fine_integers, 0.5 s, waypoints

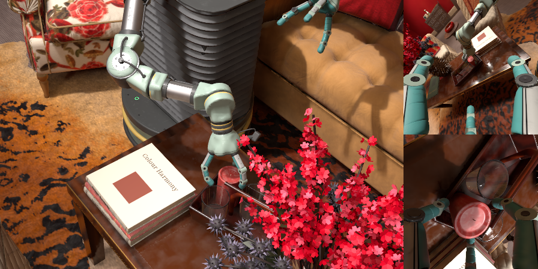R 613 -347 528, 40 -9 -91, 40 -88 27, 90, tips 0 -53 146, 46 26 146, -46 26 146. L 496 10 821, 14 -87 -48, -98 -5 -19, 142, tips 0 82 147, 71 -41 147, -71 -41 147. Camera 1271 -1061 1690, -52 47 -72, 64 77 4
61275,-34687,52848,28163,6793,5639,8969,0,-5285,14648,4599,2602,14616,-4600,2601,14616,49573,960,82051,15741,-16658,11264,14210,0,8202,14656,7111,-4103,14652,-7109,-4106,14652

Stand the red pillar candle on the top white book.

61274,-34687,51848,28154,6784,5671,8025,0,-4785,14648,4099,2402,14616,-4100,2401,14616,49577,910,82077,15730,-16662,11280,14210,0,8202,14656,7111,-4103,14652,-7109,-4106,14652
